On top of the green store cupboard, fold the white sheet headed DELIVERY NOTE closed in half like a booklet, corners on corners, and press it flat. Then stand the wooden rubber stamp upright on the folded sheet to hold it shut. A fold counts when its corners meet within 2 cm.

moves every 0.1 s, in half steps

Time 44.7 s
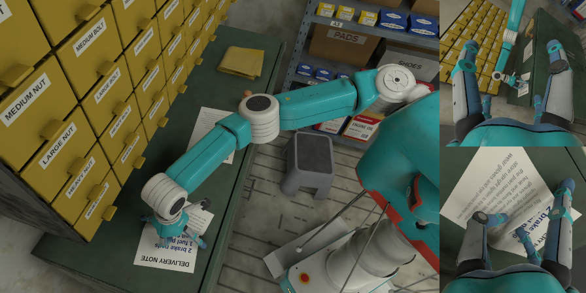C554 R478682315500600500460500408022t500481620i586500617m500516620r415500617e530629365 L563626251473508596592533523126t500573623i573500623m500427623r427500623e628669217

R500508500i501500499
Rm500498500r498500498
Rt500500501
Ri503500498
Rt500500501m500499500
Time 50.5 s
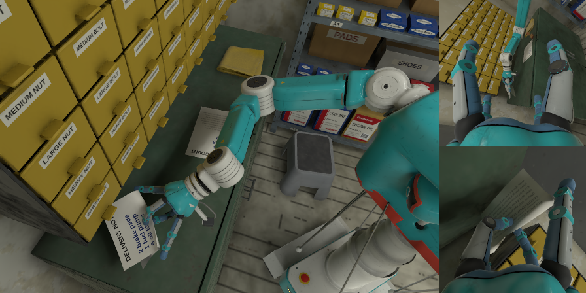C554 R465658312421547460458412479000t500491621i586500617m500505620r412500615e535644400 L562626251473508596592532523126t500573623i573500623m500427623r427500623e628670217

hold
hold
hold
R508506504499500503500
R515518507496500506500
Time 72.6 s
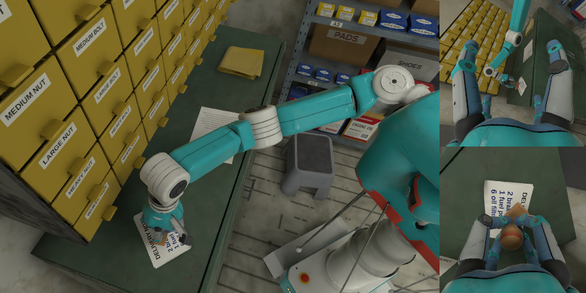C554 R474667311490599492401491514011t500487621i510500620m500511620r487500620e531635364 L562626251473508596592532523126t500573623i573500623m500427623r427500623e628670217

R502502495513500484500i495497497m498494497r510497495
R501500497510500488500i495497497m498494497r510497495
R502498499506500493500i495497497m498495497r510497495
Ri495497497m498495497r510497494
Ri495497497m498495497r510497494
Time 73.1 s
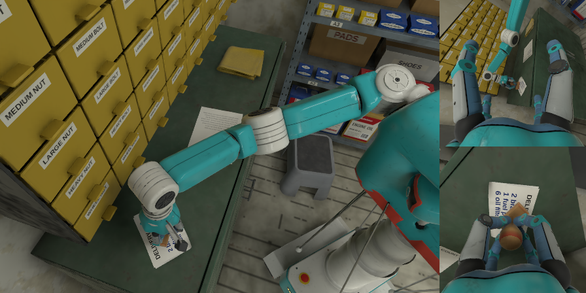C554 R474668311498600498401498514011t500487621i511500620m500511620r487500620e532627355 L562626251473508596592532523126t500573623i573500623m500427623r427500623e628670217

Ri495497498m498495498r510497495
R500498500500500500500t500507496i495497498m498495498r510497495
R500508500501500497500i495497498m498495498r510497495
R499518498503500497500i495497497m498495497r510497494
R499520498503500497500i495497497m498495497r510497495
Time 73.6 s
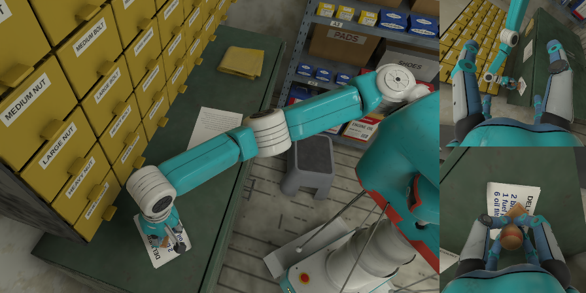C554 R474671310500600500401500514011t500487621i511500620m500511620r487500620e533626353 L562626251473508596592532523126t500573623i573500623m500427623r427500623e628669217

R502518499i495497497m498495497r510497495
R501514502i495497498m498495498r510497495
R501510502t500508496i495497498m498495498r510497495
R502504499i495497498m498495498r510497495
R502502499i495497497m498495497r510497494
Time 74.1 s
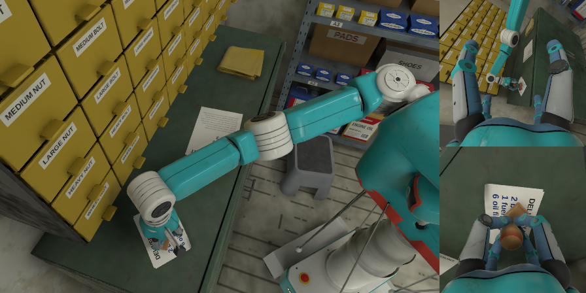C554 R474675310500600500401500514011t500487621i511500620m500511620r487500620e534627351 L562626251473508596592532523126t500573623i573500623m500427623r427500623e628669217

Ri495497497m498495497r510497494
R503498501t500506497i496498498m499496498r508498496
R503498501t500502499i499499500m500499500r503499499
Rt500499500i501500500m500501500r499500500
Rt500498500i502500500m500502500r498500500
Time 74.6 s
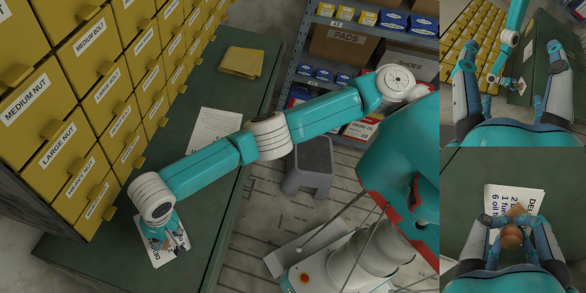C554 R474675310500600500401500514013t500486621i512500620m500512620r485500620e534627351 L562626251473508596592532523126t500573623i573500623m500427623r427500623e628669217

Rt500497500i503500500m500504500r497500500
Rt500496500i505500500m500505500r496500500
Rt500488501i513500502m500513502r487500502
Rt500488501i514500502m500513502
Rt500490501i512500502m500512502r490500502
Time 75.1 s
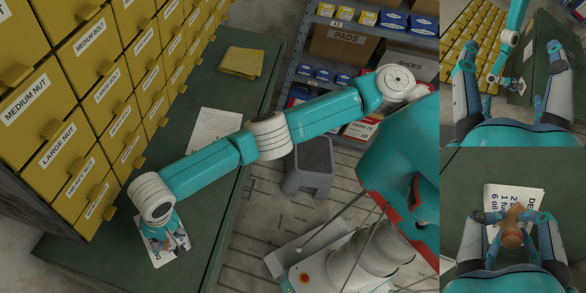C554 R474675310500600500401500514037t500474622i524500622m500524622r474500622e534627351 L562626251473508596592532523126t500573623i573500623m500427623r427500623e628669217

Rt500495501i508500501
Ri504500501m500504501r497500501
hold
hold
R501492502t500491500i509500500m500509500r491500500
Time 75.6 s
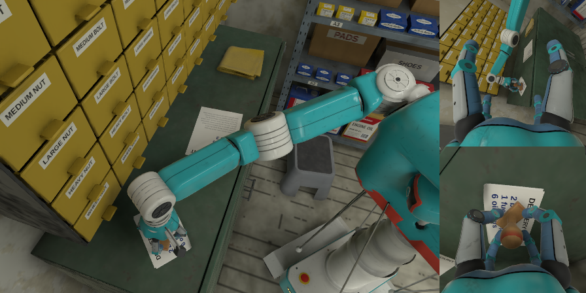C554 R474675310500600500401500514045t500471623i529500623m500529623r471500623e534627351 L562626251473508596592532523126t500573623i573500623m500427623r427500623e628669217

R501488502t500487500i513500500m500513500r488500500
R503482501t500489500
R502476499t500498500i503500500m500503500r497500500
R502466499t500496500i506500500m500506500r494500500
R503458501t500496500
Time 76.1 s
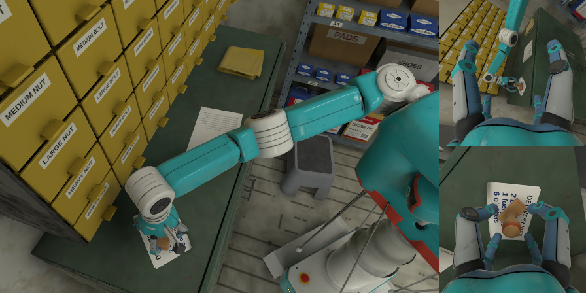C554 R474669310500600500401500514069t500459623i541500623m500541623r459500623e533625351 L562626251473508596592532523126t500573623i573500623m500427623r427500623e628670217

R501448502
R503442501i502500500
R511442500497500503500m500501500
R522448502495500508500
R530458506490500512500
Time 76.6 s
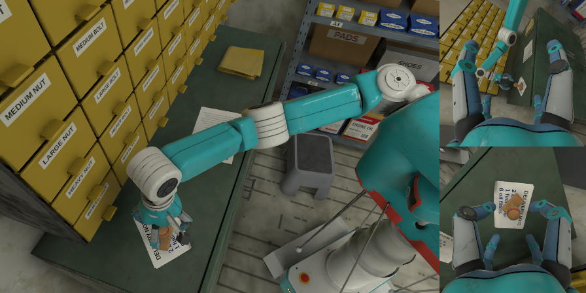C554 R476656310497600498401497513075t500456623i544500623m500544623r456500623e532623356 L562626251473508596592532523126t500573623i573500623m500427623r427500623e628669217

R540470504487500516500e489552568
R546478504484500519500e492550571
R555482505481500522500e497546578
R562484505479500525500e499536584
R566486505479498525500e502526580
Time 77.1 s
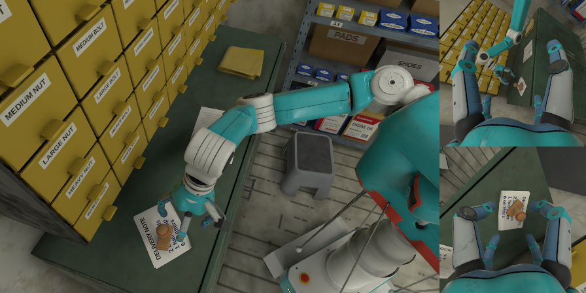C554 R489651312475595482404477516075t500456623i544500623m500544623r456500623e530636376 L562626251473508596592532523126t500573623i573500623m500427623r427500623e628669217

R563486504477498525500e505518575
R557486504481498522500e507518559
R553488504482498521500e510522543
R544488503485500518500
R536490504488500513500
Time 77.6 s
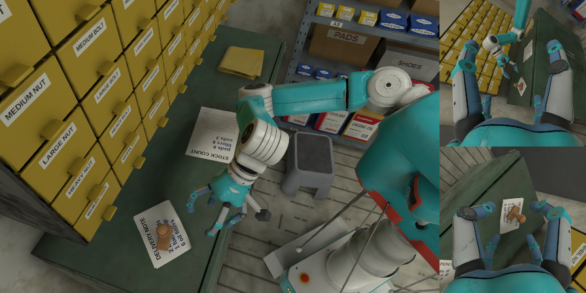C554 R502648312456584467410461521075t500456623i544500623m500544623r456500623e532641391 L562626251473508596592533523126t500573623i573500623m500427623r427500623e628669217

R522492502493500509500
R509496501497500503500
hold
hold
hold
